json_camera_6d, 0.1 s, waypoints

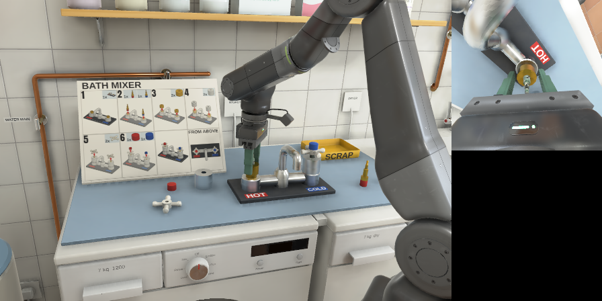R 71 42 974, -3 93 36, -36 32 -88, 50. Base. Camera 471, 3 -93 -36
{"arm": {"position": [0.071, 0.042, 0.974], "rotation": [0.932, 0.156, -0.327, -0.360, 0.323, -0.875], "gripper": 0.050}, "base": [0.000, 0.000, 0.000]}

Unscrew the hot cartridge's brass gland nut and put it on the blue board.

{"arm": {"position": [0.071, 0.042, 0.974], "rotation": [0.693, 0.277, -0.666, -0.721, 0.227, -0.655], "gripper": 0.050}, "base": [0.000, 0.000, 0.000]}
